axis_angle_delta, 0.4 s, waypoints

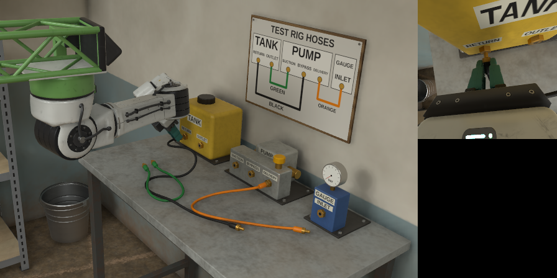R 865 467 62, 58 6 -81, 10 -99 0, 15. Base. Camera 45 -1106 789, 48 79 -38, 86 -51 4

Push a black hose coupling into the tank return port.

position: 2.0 0.2 0.0; rotation: 0.01 -0.82 -0.57 0.2; gripper: 0.0
base: 0.0 0.0 0.0
